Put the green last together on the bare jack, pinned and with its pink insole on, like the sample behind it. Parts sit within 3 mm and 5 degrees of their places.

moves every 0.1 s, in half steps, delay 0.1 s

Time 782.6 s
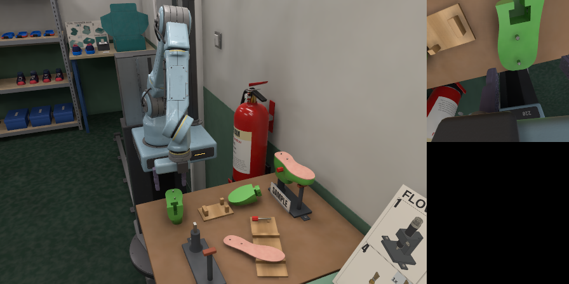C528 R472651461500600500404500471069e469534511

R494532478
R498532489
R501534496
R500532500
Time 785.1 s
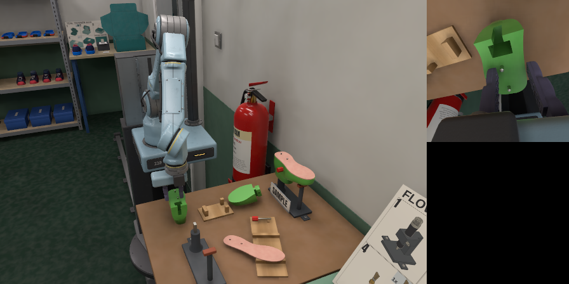C528 R471658456502600501404502474034e468540503

R500504500500500500490
R502504500500500500490
R500500500500500500490
R500500500500500500490
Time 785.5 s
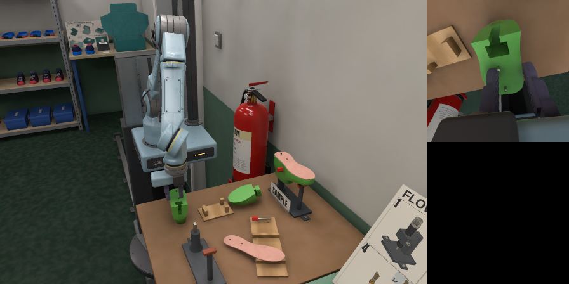C528 R471657456502600501404502474029e468540503

hold
hold
hold
R500500500500500500538
hold
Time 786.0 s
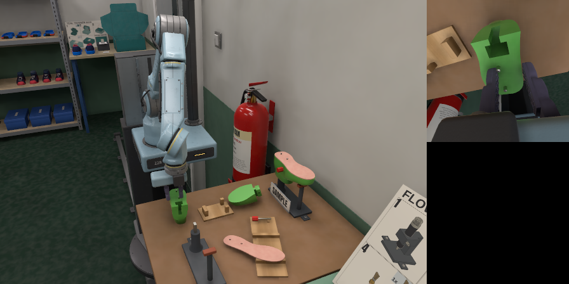C528 R471657456502600501404502474029e468540503

hold
hold
hold
hold
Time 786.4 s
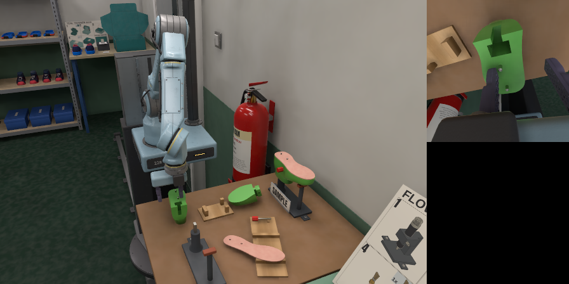C528 R471657456502600501404502473062e468540503

R502512500500500502500
R503528505499498504500
R505524507499498504500
R505506507
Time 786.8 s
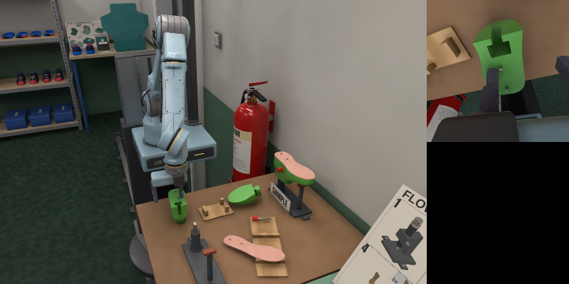C528 R471658455501600500404501473067e469540503

R504490511502500500505
R502478513500500500500
R501476516
R504482523500500502500
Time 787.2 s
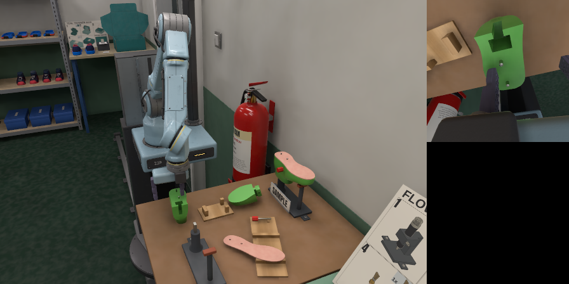C528 R471655457500600500404500473072e469538506

R506490532
R507496540500498502500
R503500535500498502500
hold
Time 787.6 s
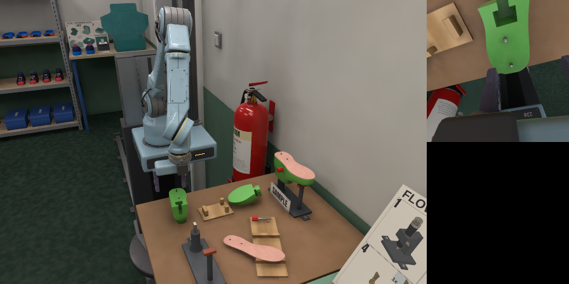C528 R472653464499600500404499472072e470535511

hold
R500502500
hold
R508504491500498500495
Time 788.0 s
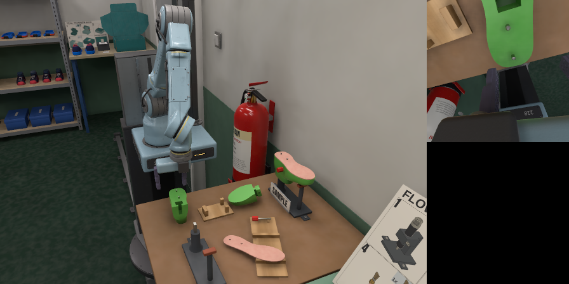C528 R473653466498600500404498472072e470534512

R521508474500494498500
R526516470
R514530482500498498500
R505536495
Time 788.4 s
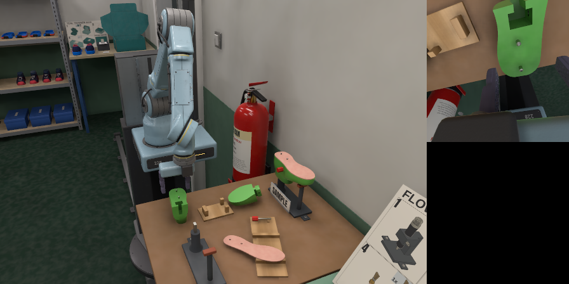C528 R476655462499600500405499470067e472537509

R500536498
R498526500
R494512499
R492502498
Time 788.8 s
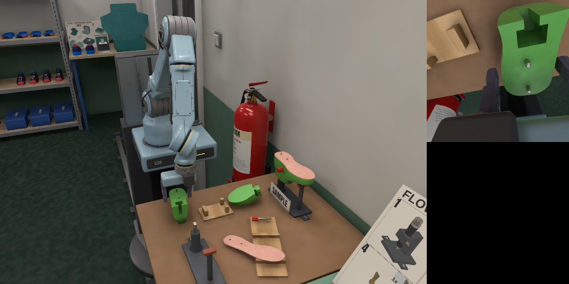C528 R477662461500600500405500469067e472541504

hold
hold
R500500500500500500460
R500500500500500500460
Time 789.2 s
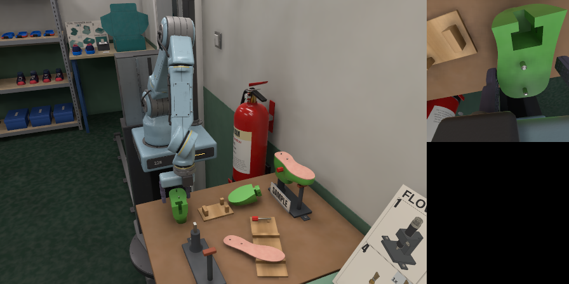C528 R476662461500600500405500469067e472541503

R500500500500500500460
R500500500500500500460
R500500500500500500490
R500500500500500500490
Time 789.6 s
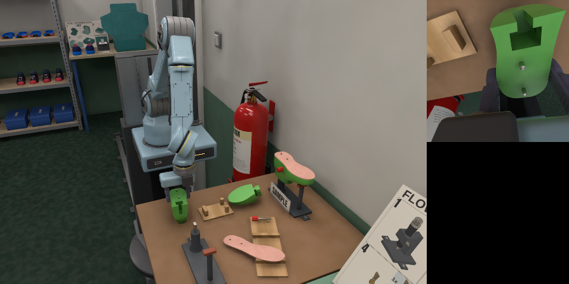C528 R476662461500600500405500469053e472541503

R500500500500500500490
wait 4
R500476490500498500500
R498452477
R496440456500498500500
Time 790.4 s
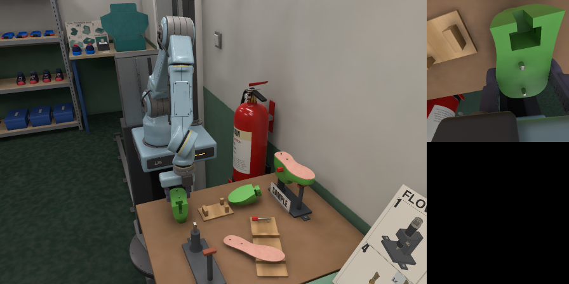C528 R476660460500600500405500469053e471540504

R496436438500496500500
R494436427
R494434427498496500500
R495438432
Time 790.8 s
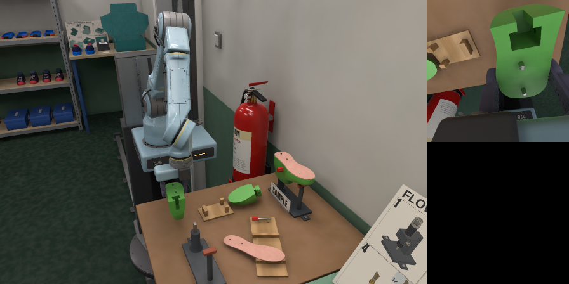C528 R474647448500600500406500467053e469538506

R493440431500496498500
R495452442
R496464458
R500480480
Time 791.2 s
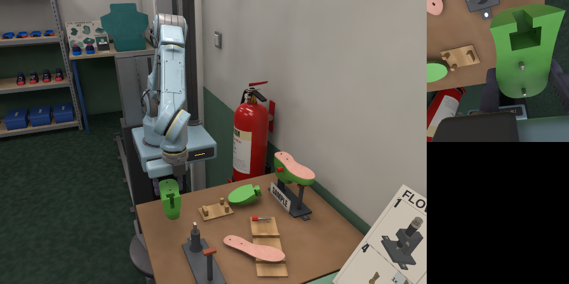C528 R473634434501600501407501464053e466539503

hold
hold
hold
R525502487
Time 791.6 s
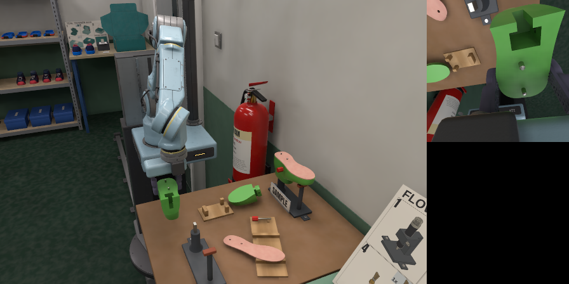C528 R473632431501600500407501464053e466540502

R548508473
R563512467500498502500
R563510469
R556508472
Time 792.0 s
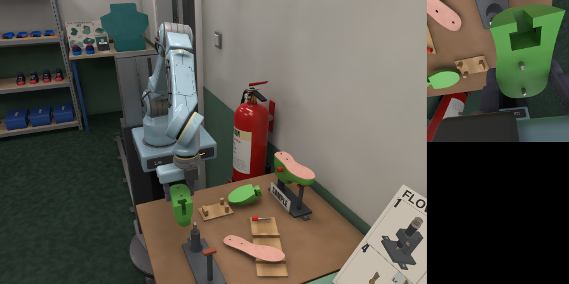C528 R483634426500600501407500464053e470545498

R545508476
R527504485
hold
hold
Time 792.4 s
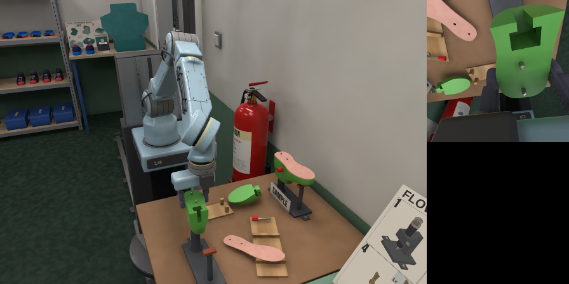C528 R491635421500600500407500464053e475551494

hold
hold
R498504500
R498508500
R500510500
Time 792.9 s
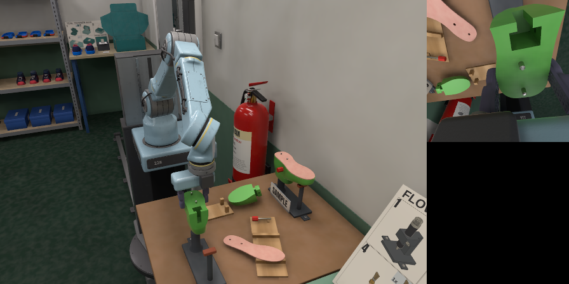C528 R491636421500600500407500464053e475551494

R500508500
R500510500
R498510500
R500510502
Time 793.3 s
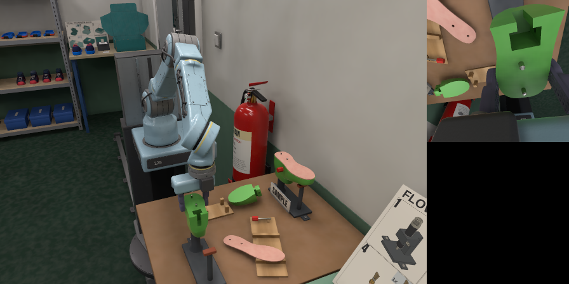C528 R491638421500600500407500464053e476552494

R500508500
R500510500500500500500
R500510500e508506500
R500510500
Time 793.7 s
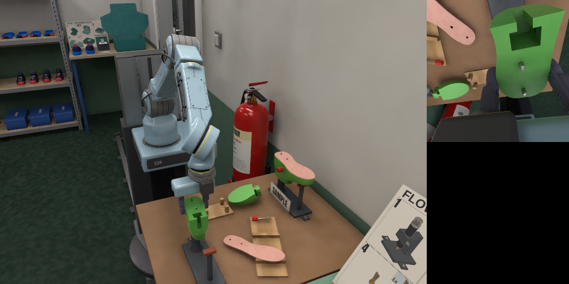C528 R491641421500600500407500464053e476553493

R500508502
R500508500
R500510500
R500510500
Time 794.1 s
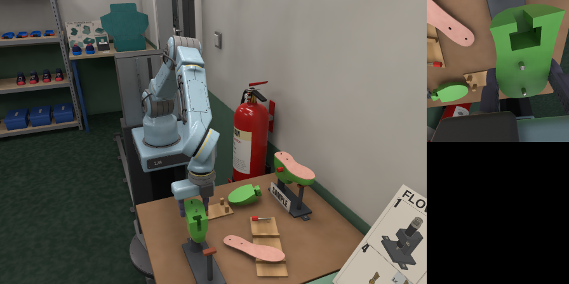C528 R491643421500600500407500464053e477554493

R500510500
R500508500
R500508500
hold
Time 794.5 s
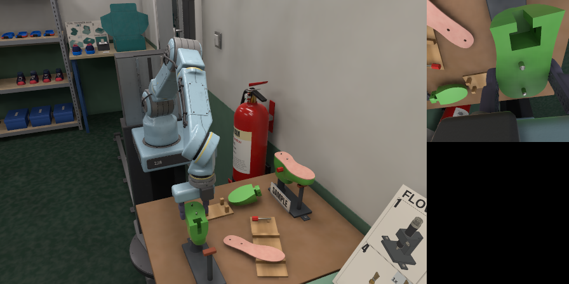C528 R491645421500600500407500464053e477555492

hold
R500500500
hold
hold
hold
R500498500
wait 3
R500500500500500500511
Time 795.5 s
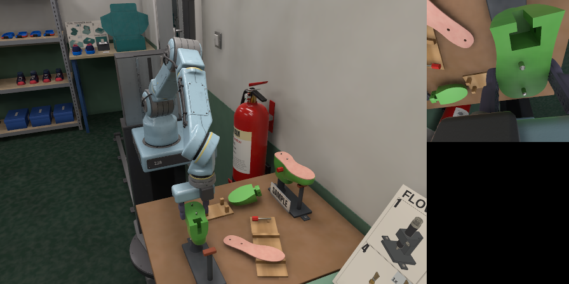C528 R491645421500600500407500464053e477555492

hold
hold
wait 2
R502498502
R506490503
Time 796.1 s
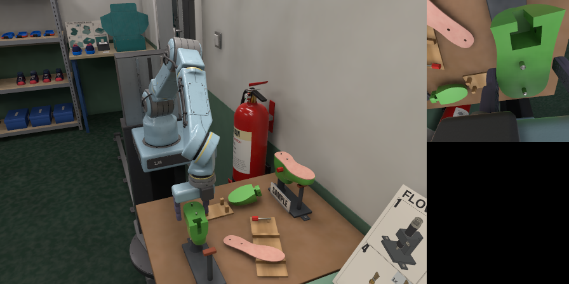C528 R491645421500600500407500464064e477555492

R504464503
R505446505500506498508
R520450522503526494500
R539468540506544491500
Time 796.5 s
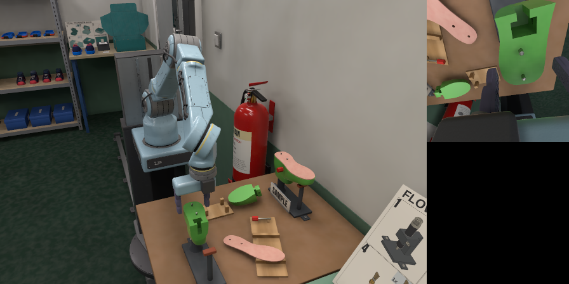C528 R492638422501600500406501466064e477552494

R551484553510556490500
R554492557512564488500
R554502557514566489500
R556510558516566489500
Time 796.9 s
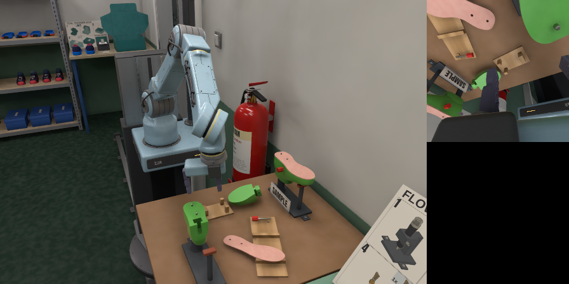C528 R502633432509599504401509505072e481546502

R556520558518566489500
R554528557518564491500
R556540558520564492500
R556548558524562492500
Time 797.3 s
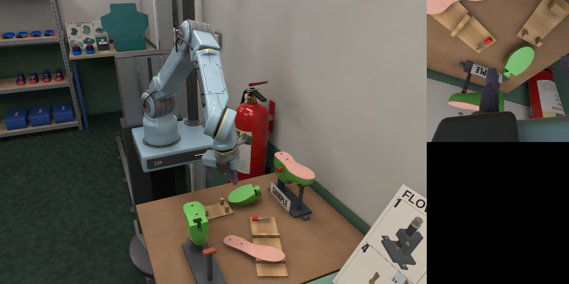C528 R514637445520598509417512554072e487545508

R554556555526562493500e544520515
R551556555524558494500
R544548547521548496500
R530532532517534497500
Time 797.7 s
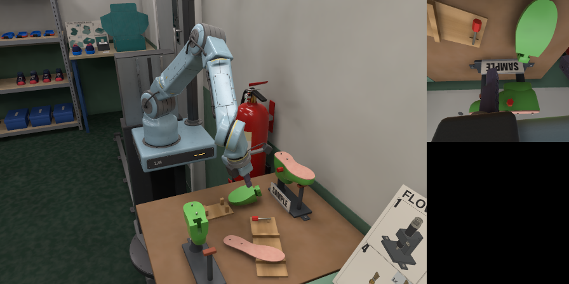C528 R526649458530594514451503587072e496548512

R515516515509518498500
hold
R500500500500500500500
R500500500
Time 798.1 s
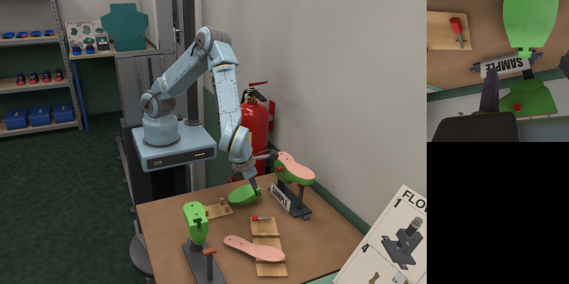C528 R530653462534593515466497594072e499550513

hold
R498506502
R487526504
R478544508502500502500
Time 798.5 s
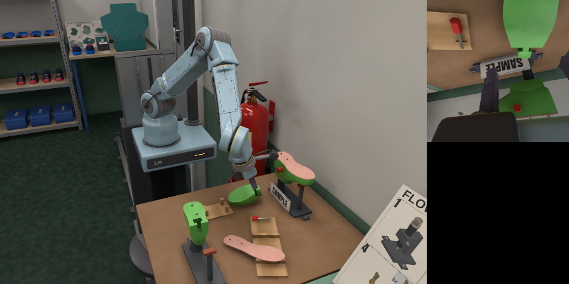C528 R530654462534593515466497594072e499550513

R476552508
R480550508502498500500
R492544509502498500500
R505536507
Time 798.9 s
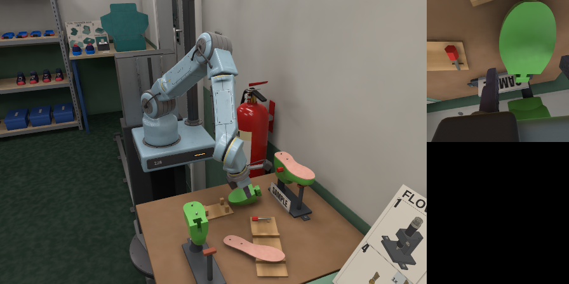C528 R526664464533593517466495594072e499555508

R509532506
R507526503
R503514505
R501502506
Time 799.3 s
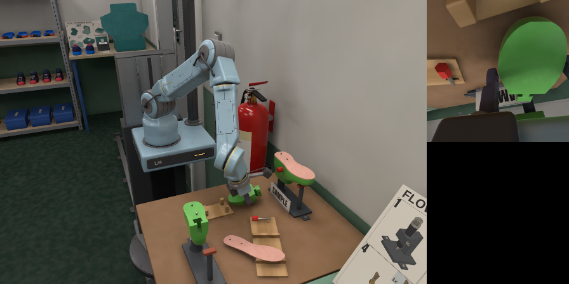C528 R527671465533593517466495594072e501559506

R499498504
hold
R500500500500500500460
R500500500500500500460
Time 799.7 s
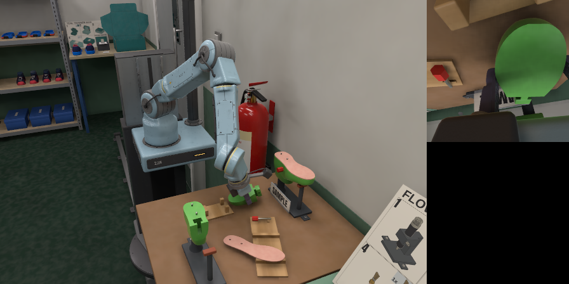C528 R527672466533593517465495594072e502559506

R500500500500500500460
R500500500500500500490
R500500500500500500490
R500500500500500500490
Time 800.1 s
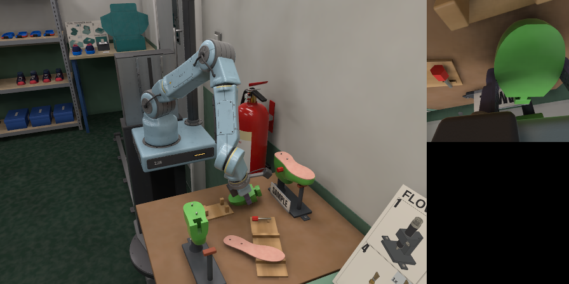C528 R527672466533593517465495594065e501559506

hold
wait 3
R499474496500498500500
R494448491498494502500
R483436470491478502500
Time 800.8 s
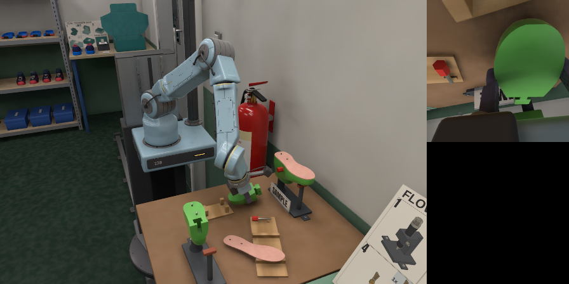C528 R527668465532593517464495593064e501558507

R473438450485462501500
R466436434481452502500
R464434432481446502500
R466436434483446503500
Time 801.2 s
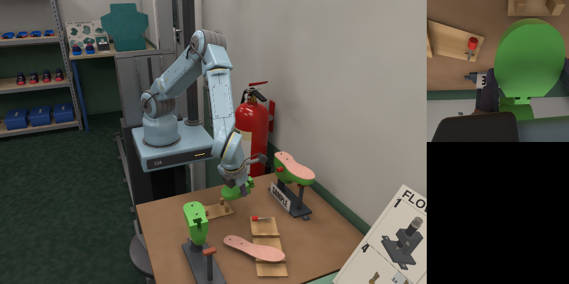C528 R521654454526595515438504579064e495552507

R462436432483446505500
R462436432483446505500
R464438432485446503500
R464436432487446504500
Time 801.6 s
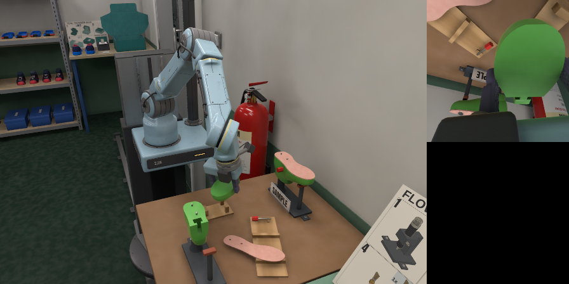C528 R513640440517598512412510546064e487550503

R464434432489444506500
R464436432489444506500
R464442432491446506500
R461450429491444506500
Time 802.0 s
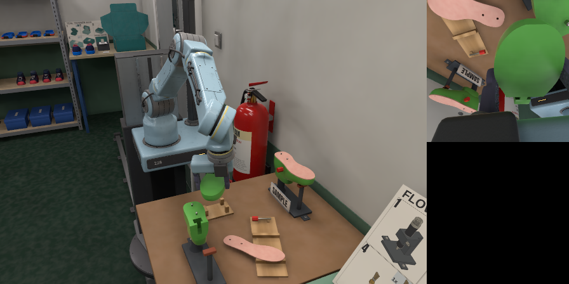C528 R505626424509599510400508504064e481552496

R463468428493440507500
R462496425495440507500
R463524430495444507500
R472538446497456506500
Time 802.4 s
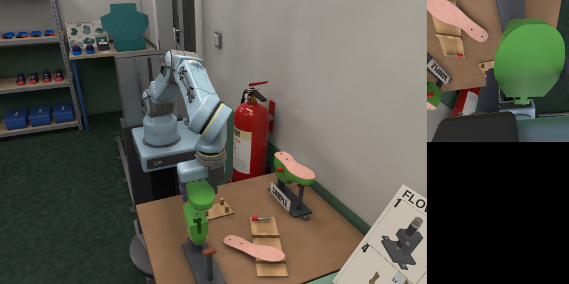C528 R496622409499600507408502461064e475562485

R481538464497470504500
R491524482498484502500
R497506495500494502500
hold
